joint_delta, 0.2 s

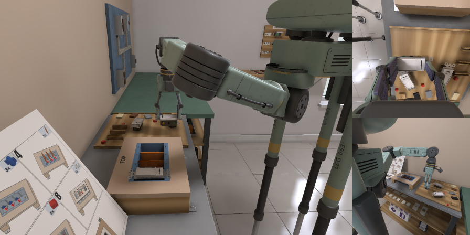R joints -27 108 77 122 68 91 1, 533 -237 103, 0 0 -100, 99 -14 0, 66. Torso joints 590. Base. Camera 700 553 405, -23 -90 -37, -97 23 2

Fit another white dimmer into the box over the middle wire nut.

R426530478503464500321495 B500500500
